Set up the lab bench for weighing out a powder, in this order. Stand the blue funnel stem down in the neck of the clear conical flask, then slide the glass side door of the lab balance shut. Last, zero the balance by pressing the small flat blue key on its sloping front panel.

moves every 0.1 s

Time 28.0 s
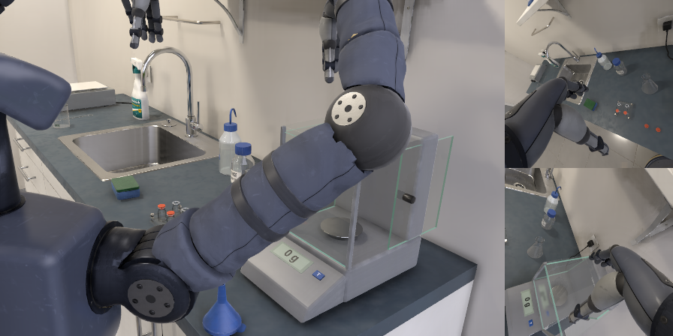C522 R536534457500600500515500599096t515488623i521606624m504606625r487607622l472604602e533536371 L450524476500600500485500401096t515512623i521394624m504394625r487393622l472396602e380518431

Lt500499500i500501500m500501500r500501500
L501508497499501499500t500491501i500509501m500509500r500509500l500507504
L502520492498503497500t500489501i500513501m500512500r500512500l500509505e478502515
L503533488497506494500t500485501i500514501m500512500r500512500l501509504e468504521
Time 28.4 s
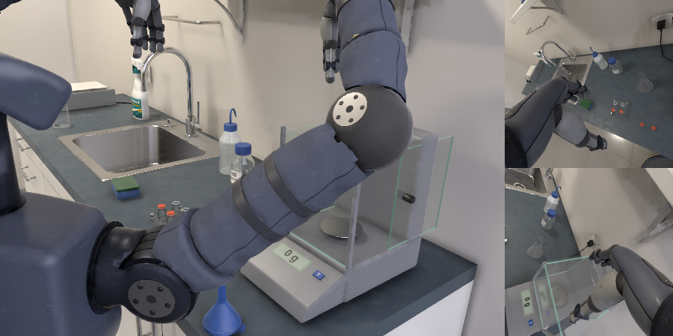C522 R536534457500600500515500599096t515488623i521606624m504606625r487607622l472604602e533536371 L451529474503600498481499402083t515503624i521405625m504403625r488403622l472403606e376518434

L505542485495508492500t500487500i500512500m500512500r500512500l501510504e464506520
L506548481494509492500t500487500i500511500m500512500r500512500l500508503
L508549479494509492500t500488500i500511500m500512500r500512500l500510502
L510549479494509492500t500495500i500505500m500510500r500506500l500506500
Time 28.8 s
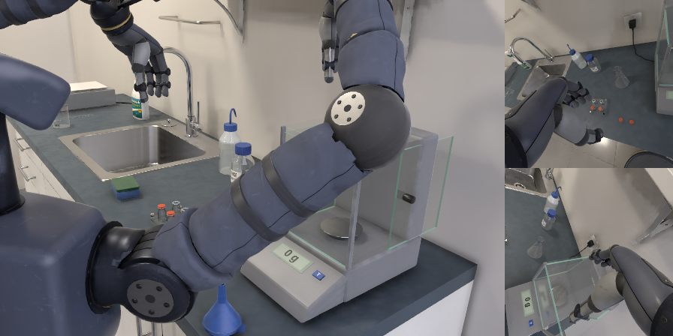C522 R536534457500600500515500599096t515488623i521606624m504606625r487607622l472604602e533536371 L454550465514598489468494405053t515487624i521420626m504418625r488418622l473415610e362521443

L510549480494509491500t500497500i500505500m500505500r500505500e481513518
L510549480494509491500t500497500m500503500r500504500l500503500e484513517
L511548480494509491500t500492499i500506499l500504500e489515518
L512548479494510491500t500498500i500501500e493517520
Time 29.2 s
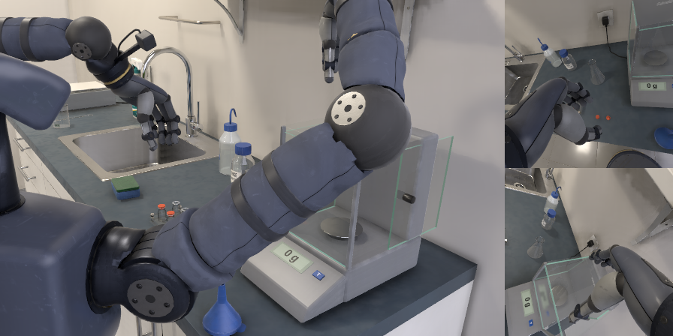C522 R536534457500600500515500599096t515488623i521606624m504606625r487607622l472604602e533536371 L459571456525594478455491411043t515482624i521425625m504422625r488422622l473419609e356527451

L514548480494510490500t500491499i500505499m500503499e496519520
R500500500 L515547480493510490500t500502500i500498500m500501500e500520520
L515547479493511490500e504521520
L516546479493511489500e508522521
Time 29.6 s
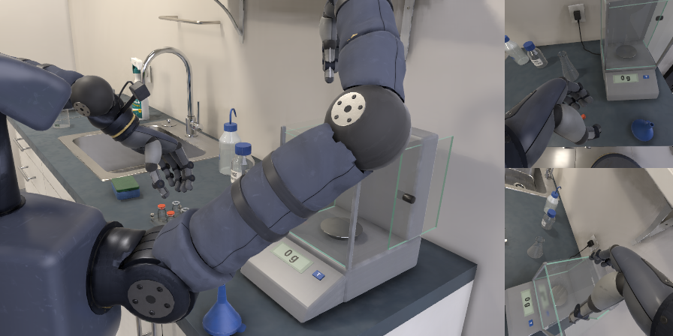C522 R536534457500600500515500599096t515488623i521606624m504606625r487607622l472604602e533536371 L466591446533587464440491421043t515482624i521424625m504423625r488422622l473420609e356536459

L517546479493512489500m500499500e512525522
L518545479493512488500
L518542479492512488500
L518538480492512488500
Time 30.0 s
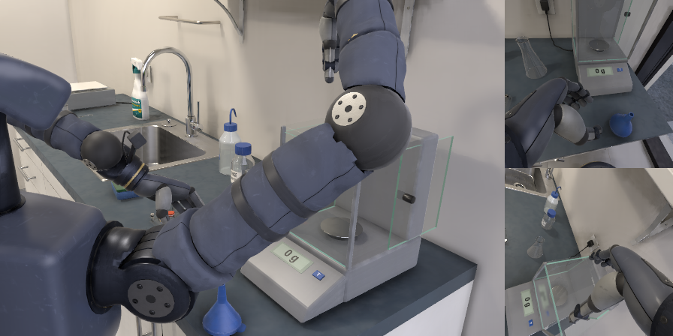C522 R536534457500600500515500599096t515488623i521606624m504606625r487607622l472604602e533536371 L474609436539576448425494434045t515483624i521423625m504423625r488422622l473420609e362548469

L518535482493512488500
L515528485494511489500
L511519489495508492500
L506510494497505495500
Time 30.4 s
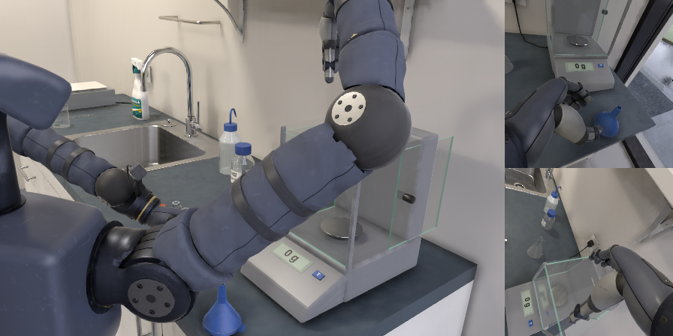C522 R536534457500600500515500599096t515488623i521606624m504606625r487607622l472604602e533536371 L480620429540565436416499446045t515483624i521423625m504422625r488422622l473420609e368568477

L503504498
hold
hold
L500500500m500501500r500501500l500501500
L504501495t500496500i500508500m500509500r500505500l500505500
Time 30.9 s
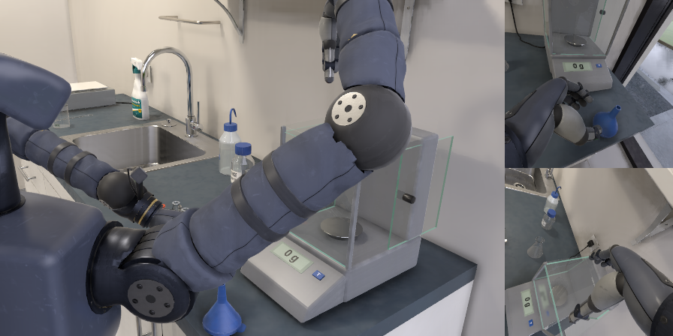C522 R536534457500600500515500599096t515488623i521606624m504606625r487607622l472604602e533536371 L480620429540564435415500447045t515483624i521423625m504422625r488422622l473420609e368571478

L508502488i500510500m500510500l500505500
L512503482t500496500i500504500m500505500r500505500l500505500
L514504479t500497500i500504500m500503500r500505500l500505500
L514505480t500497500r500505500l500505500e522517499
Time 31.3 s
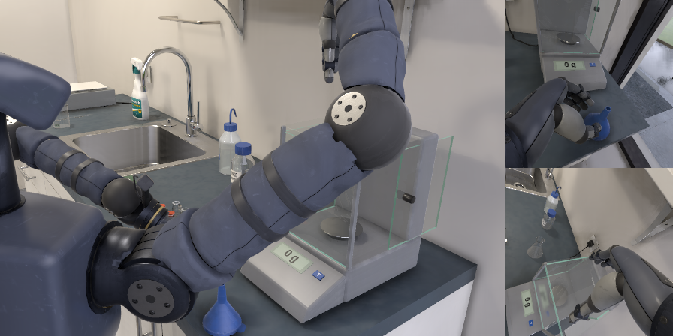C522 R536534457500600500515500599096t515488623i521606624m504606625r487607622l472604602e533536371 L485621422540564435415500447033t515479624i521430625m504431625r488428622l472427609e375577478

L512504482t500497500e518513499
L509503486t500497500e514513499
L506502491t500499500m500501500e510514499
L502501496t500489498i500506499m500504499e504510500
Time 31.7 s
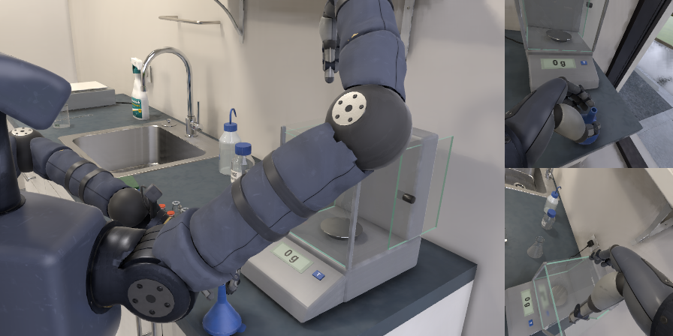C522 R536534457500600500515500599096t515488623i521606624m504606625r487607622l472604602e533536371 L489623416540564435415500447028t515476624i521433625m504432625r488432622l472430609e381583478

L500500498t500498500i500501500m500501500e501503500
Lt501490498i500505499m500502499
Lt500503501i500496500m500498500
Lt500500501i500502500m500503500r500504500l500504500
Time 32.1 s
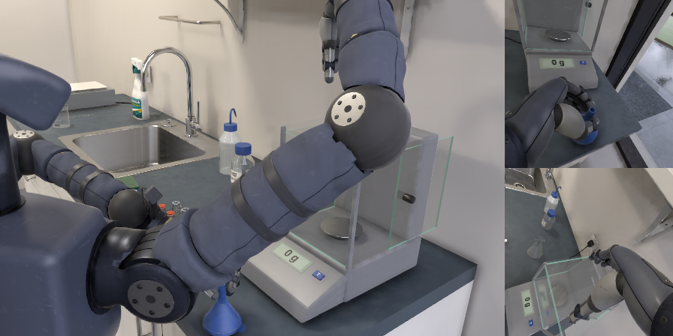C522 R536534457500600500515500599096t515488623i521606624m504606625r487607622l472604602e533536371 L489623416540564435415500447017t516468623i521437624m504435625r488432622l472430609e382584478

Lt499500502i500502501m500503501r500505500l500505500
Li500502501r500505500l500505500
Lt500496500i500504500m500505500r500505500l500505500
Lt500494500i500505500m500505500r500505500l500505500
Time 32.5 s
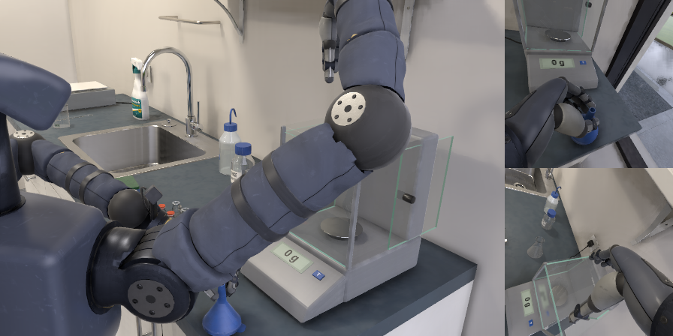C522 R536534457500600500515500599096t515488623i521606624m504606625r487607622l472604602e533536371 L489623416540564435415500447015t515469625i521438625m504438626r488438622l472436609e382584478

Lt500494500i500505500m500505500r500505500l500505500
Lt500499499i500505500m500500499r500505500l500505500
Lt500496499i500501500m500502499r500506500l500506500
Lt500489496i500504498m500504498
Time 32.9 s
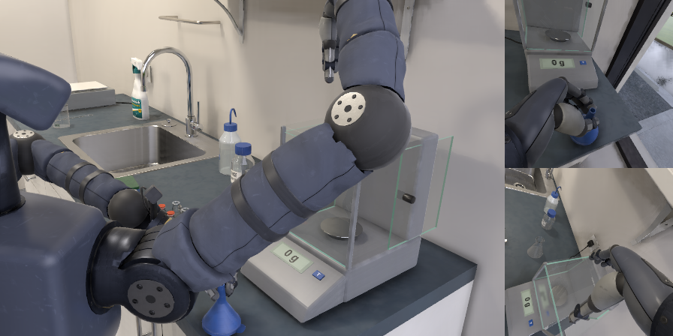C522 R536534457500600500515500599096t515488623i521606624m504606625r487607622l472604602e533536371 L489623416541564435415500447012t515468625i521442626m504439626r488444622l472443609e382584478

Lt501482494i500506497m500506498
Lt502480493i499508496m500507497
Li499508497r500503499
L500501500
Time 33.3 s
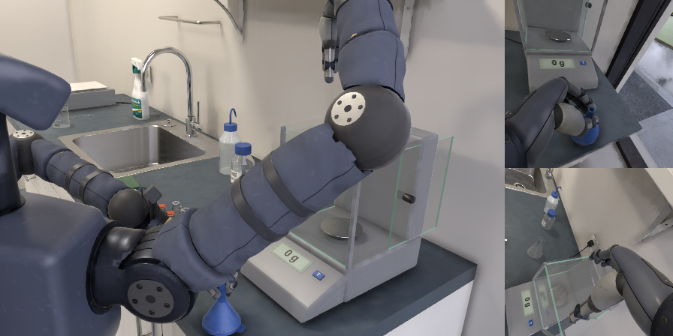C522 R536534457500600500515500599096t515488623i521606624m504606625r487607622l472604602e533536371 L489623416541564435415500447009t516465624i521443625m503439625r487446622l472445609e382583478

Lt501483494
hold
R499500500t500502501i500498501m500497500r500497500l500498501 L499500500
R494502502501499503500t500508502i500496501m500498500 L497492503498499498500
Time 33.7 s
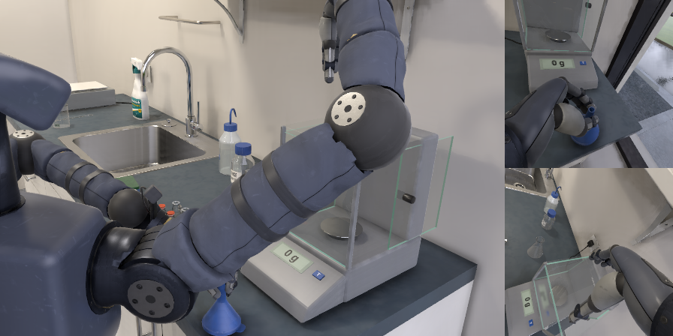C522 R536534457500600500515500599096t515488623i521605624m504606625r487606622l472604603e533536371 L489623416541565435415500447009t516465624i521443625m503440625r487447622l472445609e382583478

R488505505502499506500t500502501i500498501m500498500 L494484507497498494500
R482507508503498509500m500499500 L491481511495498489500
R478508509504498511500 L488481513493497485500t500486496i500507498m501507498r500499500
R477509509504498511500 L487483514492497483500t499488496i500506498m501506498
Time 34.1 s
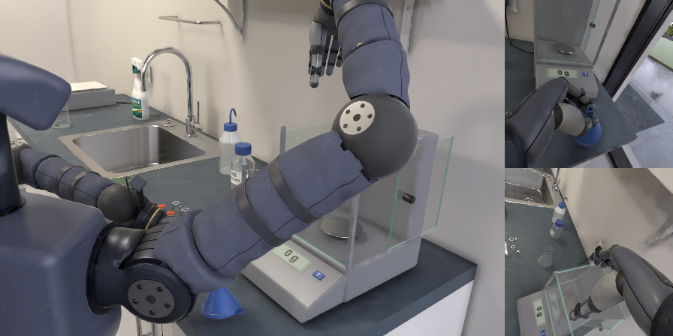C522 R528537460488599504513497599096t515491624i521603625m504604625r488604622l472602603e535539371 L486615420552553433418509444008t516464624i521442625m503439626r488449621l472445609e372593480

R478510509505498511500 L486484515492497483500
R478510508505498512500 L485484517491496483500t499487496i499508498m501508497
R479510507504498512500 L484484519491496482500t500485495i499508497r500501500
R478509507504497512500 L483485521492496482500t501484495
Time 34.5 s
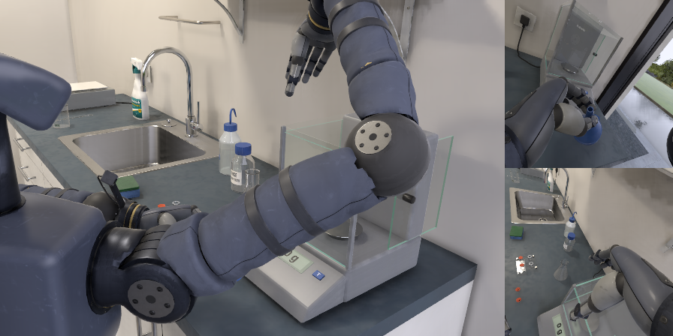C522 R518541464471595510511493599096t515491624i521603625m504604625r487604622l472602603e539544371 L480607427566529431425522438008t515465624i521443625m504439626r487448621l472445609e358615477

R478509507505497512500 L482485522492497483500
R479510507505498512500 L481485522492497483500m500509496
R479511506504498512500 L481486523492496482500
R479511506504498512500 L480486524492496482500
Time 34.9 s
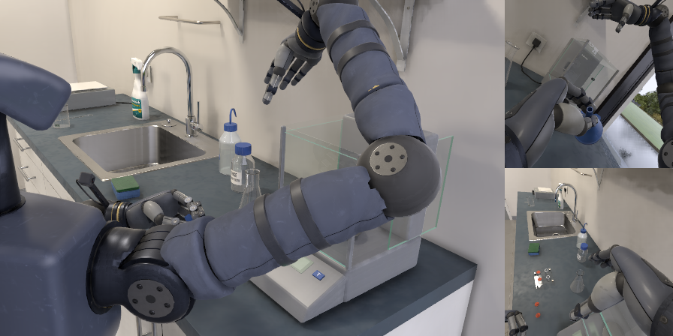C522 R509544467457589515509488599096t515491624i521603625m504604625r487604622l472602603e544551371 L474600436573507432434531432008t515464624i521443625m504439626r488449621l472445609e348633468

R478510506504498511500 L480486525491497482500
R478510506504498511500 L480485526491497483500
R478511506505497512500 L480486527492496483500
R478511505505497512500 L479486527492496482500
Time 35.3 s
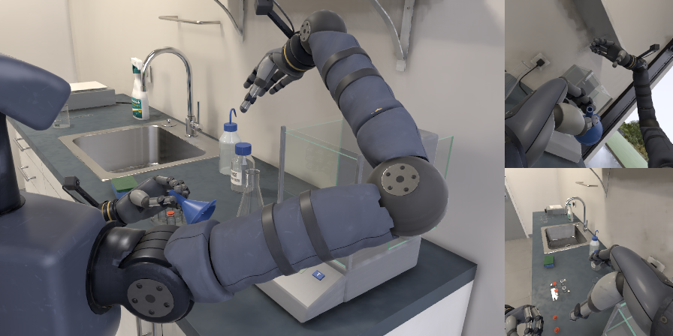C522 R498549470440578518508483598096t515491624i521603625m504604625r487604622l472602603e547558371 L464592449575476438448538423008t515464624i521443625m504439626r488449621l472445609e343645458

R478511505504498512500 L479486526492496482500
R477511504504498512500 L480485526491497482500
R476512504505498511500 L480485527491497483500
R476512504505498511500 L480485526492496483500e517521477
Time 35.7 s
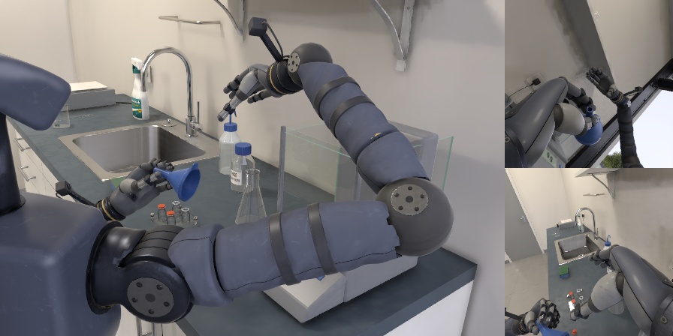C522 R487553472427565521508477597096t515491624i521603625m504604625r487604622l472602603e550564372 L455585461568451446463540416008t515464624i521443625m504439626r488449621l472445609e346655448

R476512504504498512500 L480485526492496482500
R475512503504497512500 L481485525491496482500
R475512503504497512500 L482485525491496483500
R474512503504498512500 L483485524492497483500
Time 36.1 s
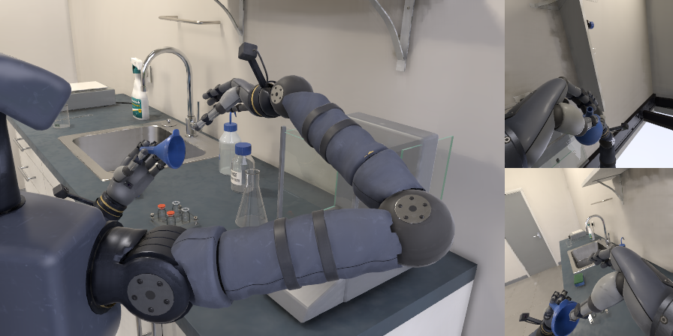C522 R476558474416550522508473596096t515491624i521603625m504604625r487604622l472602603e551569374 L446578473556429458478536410008t515464624i521443625m504439626r488449621l472445609e355662439

R474512503504498511500 L483484522492497483500
R478510502504498509500 L487487517493497486500
R484507502503499507500 L491491512495498490500
R492503501 L496495506498499494500
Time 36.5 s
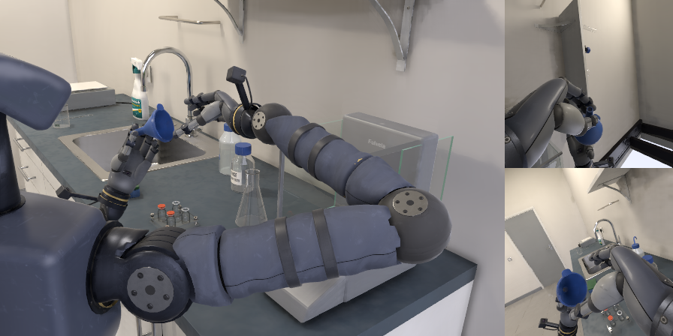C522 R467562475409536522510469594096t515491624i521603625m504604625r487604622l472602603e552569377 L440572481541415467488531406008t515464624i521443625m504439626r488449621l472445609e366665435

R497501500
hold
hold
R495499499500503497500t500506500i500495500m500496500r500496500l500499501
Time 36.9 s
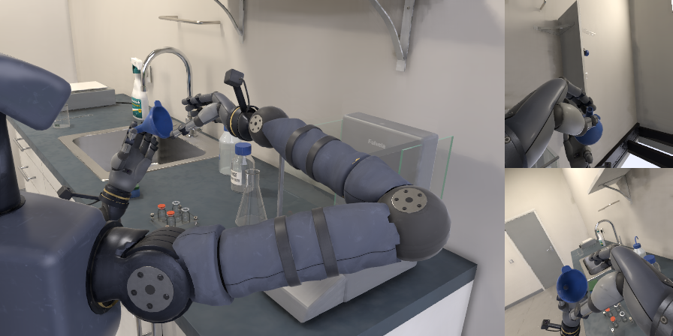C522 R466562475409536522510468594096t515491624i521603625m504604625r487604622l472602603e552568377 L439571481539414467489531406008t515464624i521443625m504439626r488449621l472445609e367665435

R489499498501506494500i500494500m500495500r500495500l500494503
R482497497501508492500t500506500i500495500m500495500r500495500
R480498496501509491500i500497500m500495500r500495500l500498501 L498499499
R482501499501508493500t500508501i500496501m500498500r500497500l500499501
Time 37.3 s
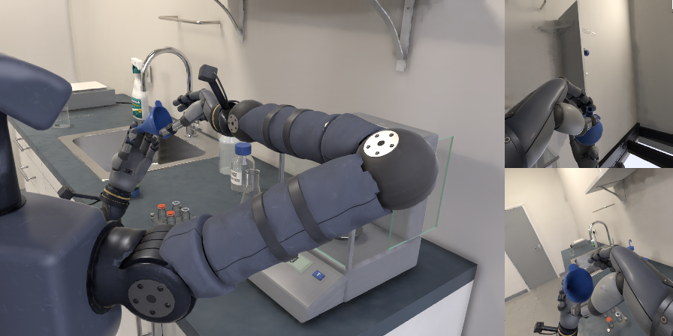C522 R460562474416545532517466592085t515498624i521597625m504598625r488598622l472597606e539544370 L439571481539414467489531406008t515464624i521443625m504439626r488449621l472445609e367665435

R486504503501505496500t500501500i500499500m500498500 L499500500
R490506505m500499500
R494505504
R497502501
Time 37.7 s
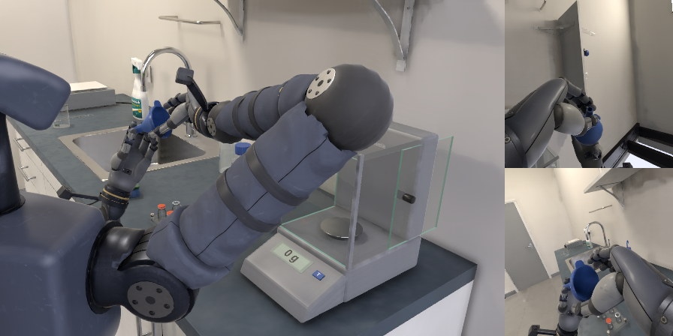C522 R455564476420548536520465591082t515499624i521595625m504596625r488596622l472595607e527530370 L439571481539414467489531405008t515464624i521443625m504439626r488449621l472445609e367665435

Lt500485495m501510495r500499500
hold
R500500500
Rt500505500i500496500m500496500r500496500l500496502
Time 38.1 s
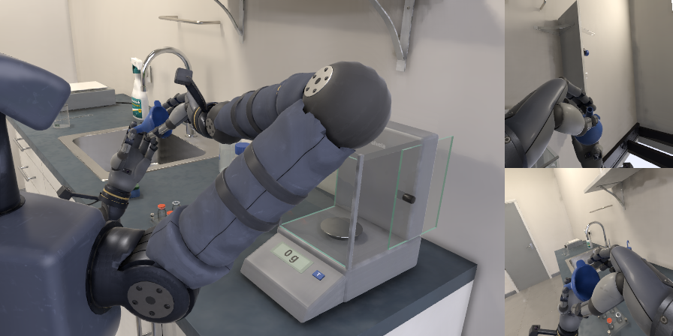C522 R455564476420547536520464591082t515499624i521596625m504596625r488596622l472595607e526529370 L439571481540414467489531406008t515464624i521443625m504439626r488448621l472445609e367665435

Rt500513500i500488500m500488500r500488500l500489502
Ri500488500m500488500r500488500
Rt500503500i500499500m500499500r500494500l500497501
Rt500507500i500499500m500501500r500498500l500501500
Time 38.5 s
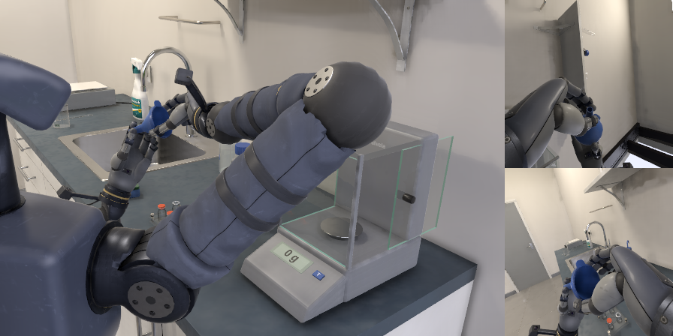C522 R455564476420547536520464591065t515507624i521587625m504587625r488585622l472585609e526529370 L439571481540414467489531406008t515465624i521443625m504439626r487448621l472445609e367665435

Rt500512500i500496500m500499500
Rt500513500i500493500m500497500
Rt501513499i500492500m500495499r500498500l500499500
Ri500491500m500494499r500497500l500498500
Rt501512499l500497500
Rm500495500
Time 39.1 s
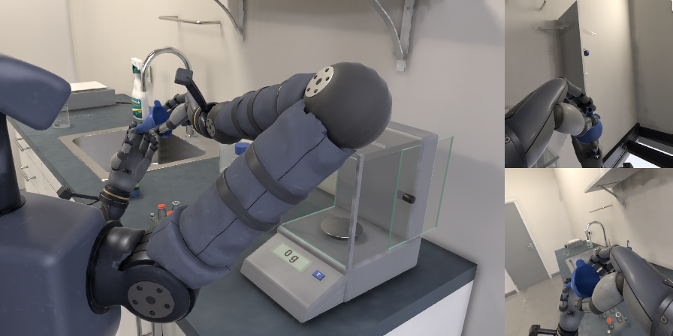C522 R455564476420548536519464591062t515510624i521587625m504587625r488582622l472584609e527530370 L439571481540414467489531405008t515464624i521443625m504439626r487448621l472445609e367665435

Ri499492500 Lt501489496i500506498m500507497r500501500
Lt500496499i500502499m500502499r500501500
R501499500 L501499499t500501500i500499500m500499500r500499500l500499500
Lt500502500i500498500m500498500r500497500l500497500
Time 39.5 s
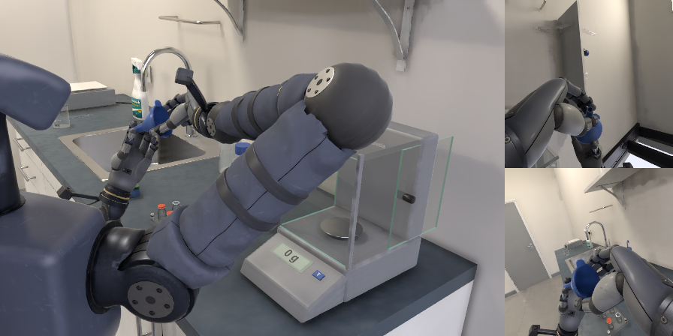C522 R455564476420548536519464591062t515510624i521586625m504587625r488582622l472583609e527530370 L439571481539414467489531405011t515466625i521442625m504438626r488448621l472445609e368665435

R501499499 L500500499t500503500i500497500m500497500r500495500l500496500
R501499499 L489502499500501500500t500504500i500496500m500496500r500495500l500495500
R502500500500500499500 L476504498500504501500t500512500i500488500m500489499r500484500l499485500
R504502506499499495500 L471505492500510502500t500515500i500485500m500487499r500480501l499485501
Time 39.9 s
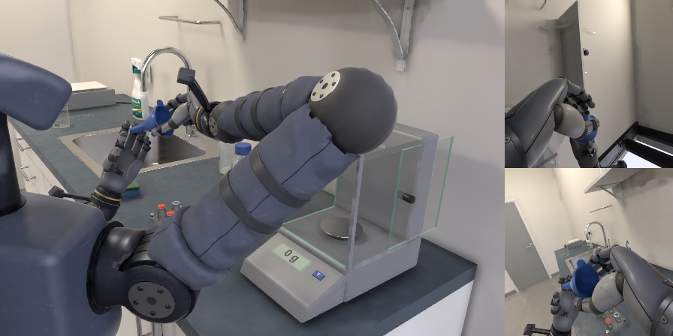C522 R456564476420549535519464592062t515510624i521587625m504587625r488582622l472583609e528531370 L433572480539415466485531406027t515474625i521433625m504429626r487436621l471434609e362665435

R507504513498497491500 L472505485501516503500m500489499r499482500l500484500
R513506519498496487500 L476505479501519503500m500495500r500488500l501491500
R519507522497496484500 L480504478501518503500m500500501r501493499
R521505522497496483500 L484503481502515502500m500502500r501499500
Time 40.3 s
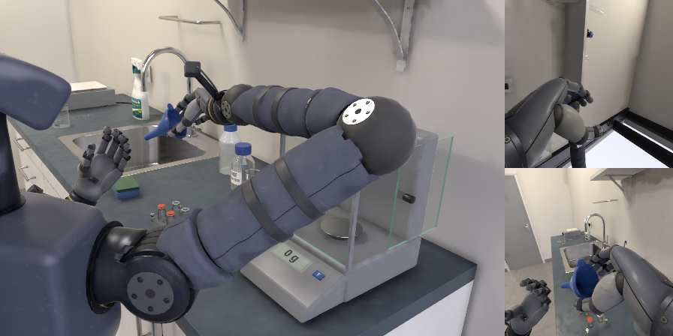C522 R463567484430565528506466594062t515510624i521587625m504587625r488582622l472583609e538541379 L423574471533417456460530414044t515483624i521424625m504423626r488420621l472422610e340660438

R521504521497496483500 L487502487502511502500r500502500
R519504520497495483500 L492501494501506501500
R518504520498495483500 L497500498
R519504520498495483500 Lr500501500
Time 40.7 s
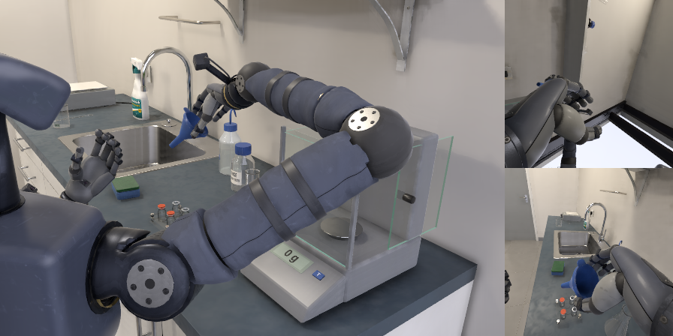C522 R472569492447582521491470595062t515510624i521587625m504587625r488582622l472583609e541546389 L420575469530417452453531417044t515483624i521424625m504424625r487423621l472422610e332656439

R519504519497496482500
R519504518497496482500
R519504518498495483500
R520505517497495483500
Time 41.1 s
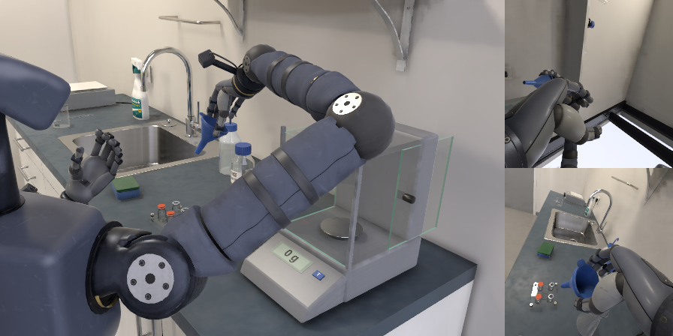C522 R481572500469594514477479595062t515510624i521587625m504587625r488582622l472583609e537543398 L420575469530417452453531417044t515483624i521424625m504424625r487423621l472422610e332656439

R521505517497496483500
R522506516498496483500
R523507515498495482500
R525509514497495482500
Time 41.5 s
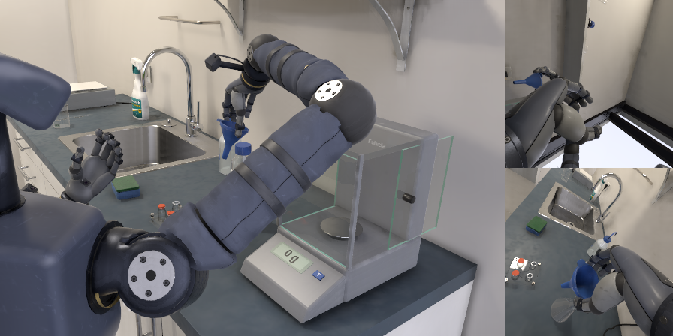C522 R492575506494599508466490594062t515510624i521587625m504587625r488582622l472583609e533540406 L420575469530417452453531417044t515483624i521424625m504424625r487423621l472422610e332656439

R525510513497496483500
R521508510498497486500
R515506507499498490500
R508503503499499495500
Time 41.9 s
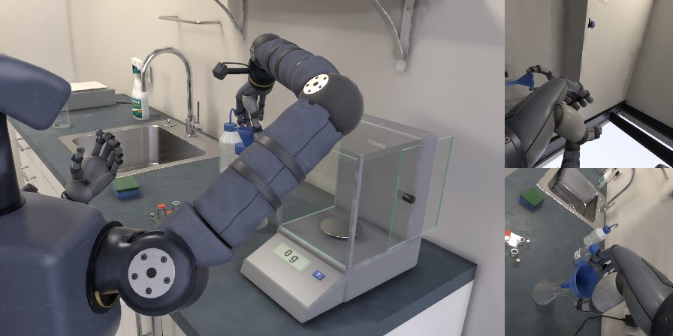C522 R501578510511599505461500592062t515510624i521587625m504587625r488582622l472583609e529539411 L420575469530417452453531417044t515483624i521424625m504424625r487423621l472422610e332656439

hold
R500500500t499513499
hold
R500500500502500499500
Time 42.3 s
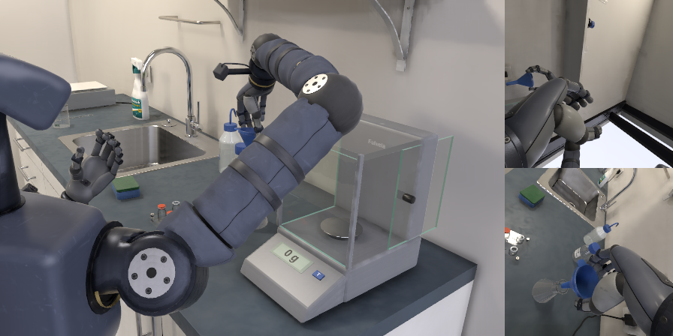C522 R501579510512599505461500592062t515510624i521587625m504587625r488582622l472583609e529539411 L420575469530417452453531417044t515483624i521424625m504424625r487423621l472422610e332656439

R499501499506500496500
R499504497509500493500
R499509496507500495500e508504490
R499515498e509508497
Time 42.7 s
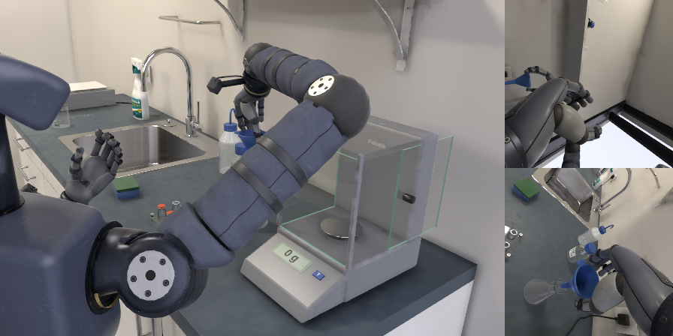C522 R501581510519597514461494592062t514510624i521587625m504587625r488582622l472583609e531539407 L420575468530418452453531417044t515483624i521424625m504424625r487423621l472422610e332656439

R500523501501500500500
R500527501
R499525499
R500520499
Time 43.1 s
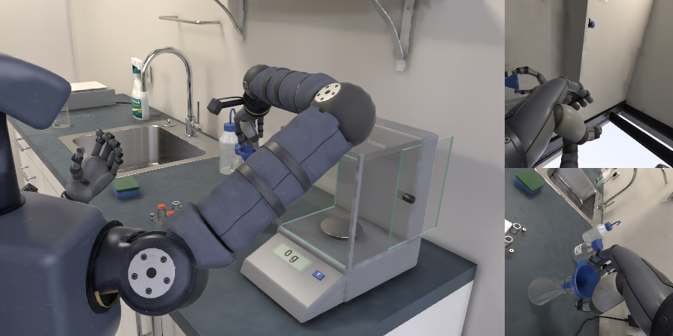C522 R501592510519597515461494592062t514510624i521587625m504587625r488582622l472583609e533542408 L420575469530417452453531417044t515483624i521424625m504424625r487423621l472422610e332656439

R500513500
R500507500
R500503500
hold
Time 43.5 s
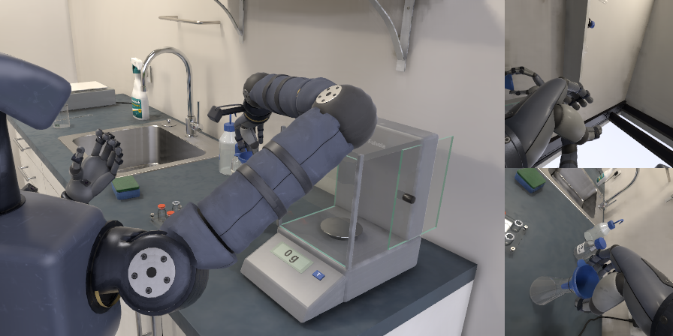C522 R501595510519597515461493592062t514510624i521587625m504587625r488582622l472583609e534543408 L420575469530417452453531417044t515483624i521424625m504424625r487423621l472422610e332656439

Rt502513499
hold
Rt501510500i500494500m501496500
R500499500t500503500i500498500m500499500
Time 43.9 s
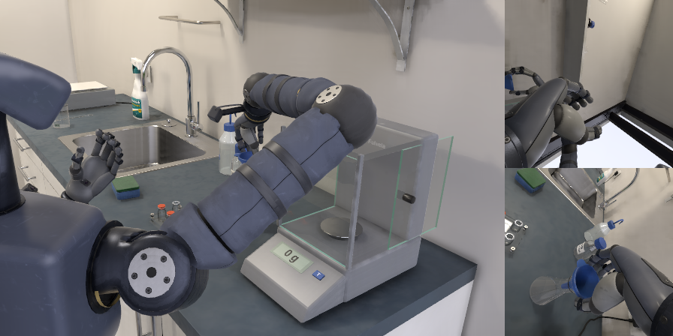C522 R501595510519597515461493592063t515509624i521587625m504587626r488582622l472583609e534543408 L420575469530417452453531417044t515483624i521424625m504424625r487423621l472422610e332656439

Rt499499500i500501500m500501500r500501500l500501500
R500498499t499498500i500502500m500502500r500503500l500503500
R499496499t499497500i500503500m500504500r500504500
R497486496t500496500i500504500m500504500r500505500l500505500
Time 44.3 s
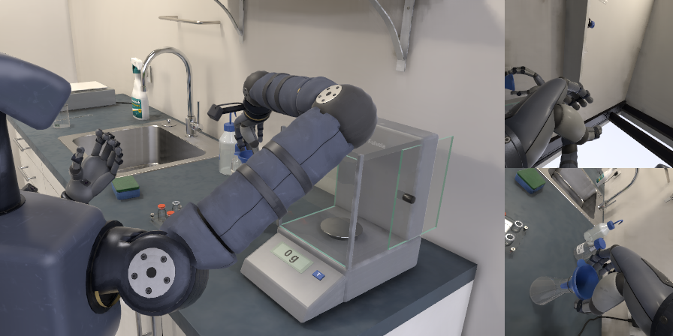C522 R501593510519597515461494592069t514506624i521590625m504590626r488585622l472586609e534543408 L420575469530417452453531417044t515483624i521424625m504424625r487423621l472422610e332656439

R496474492t500488500i500510500m500511500r500514500l500513496
R497461484500501501500t501489500i500508500m500507500r500513500
R498455476499503502500
R503455470498507504500
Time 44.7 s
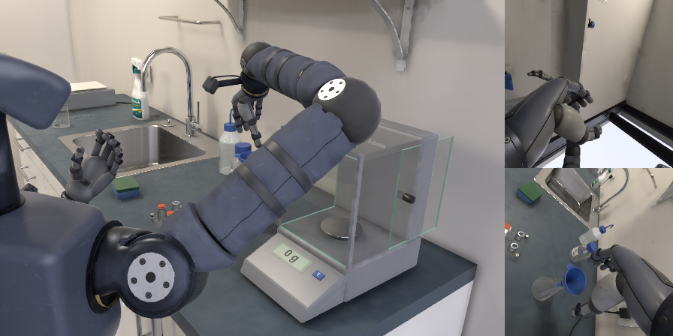C522 R500577502517598514464493593088t515495624i521598626m504598626r488598622l473596606e533539402 L420575469530417452453531417044t515483624i521424625m504424625r487423621l472422610e332656439

R507458467497511507500r500501500
R510462463497513508500
R513465461497514507500 L500500500
R516469458496514506500
